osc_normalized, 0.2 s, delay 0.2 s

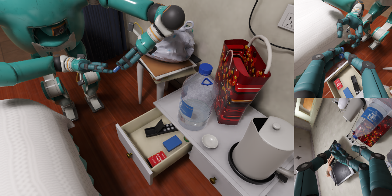R 498 126 655, 75 65 10, -48 64 -61, 34, tips 0 -39 145, 12 29 147, -12 -6 136. L 553 177 692, -31 -68 -66, -78 58 -23, 3, tips 0 10 146, 12 -9 147, -12 -10 147. Camera 1076 -22 1086, -60 34 -72, 51 86 -2

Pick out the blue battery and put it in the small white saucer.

[0.024, -0.015, 0.096, -0.038, 0.045, -0.026, 0.47, 0.000, 0.000, 0.000, 0.000, 0.000, 0.000, 0.000, 0.000, 0.000, 0.146, 0.057, -0.082, 0.172, -0.157, -0.017, 1.00, 0.000, 0.000, 0.000, 0.000, 0.000, 0.000, 0.000, 0.000, 0.000]
